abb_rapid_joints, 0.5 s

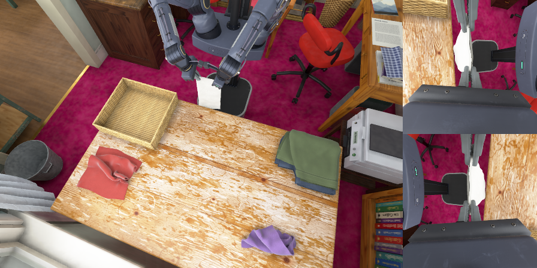R joints 5 49 28 79 -17 75 -67, 484 -57 1010, -30 31 -90, 95 13 -27, 5. L joints -20 46 -11 78 10 73 -85, 484 45 1011, -30 -31 -90, -95 13 27, 5. Torso joints 565. Base. Camera 1133 221 1837, -38 -17 -91, -33 94 -4
T_ROB_R: MoveAbsJ [4.8,48.6,28.1,78.7,-17.2,74.9,-66.8], vmax, fine, tool0;
T_ROB_R: g_MoveTo 4.7;
T_ROB_L: MoveAbsJ [-19.5,46.4,-10.6,78.4,10.5,73.3,-85.3], vmax, fine, tool0;
T_ROB_L: g_MoveTo 4.5;
Set_torso [565.2];
Set_base [0.0,0.0,0.0];

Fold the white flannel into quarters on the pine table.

T_ROB_R: MoveAbsJ [4.8,48.6,28.1,78.7,-16.9,75.4,-66.6], vmax, fine, tool0;
T_ROB_R: g_MoveTo 0.0;
T_ROB_L: MoveAbsJ [-19.5,46.4,-10.6,78.4,10.6,73.9,-85.0], vmax, fine, tool0;
T_ROB_L: g_MoveTo 0.0;
Set_base [-0.1,0.0,0.0];
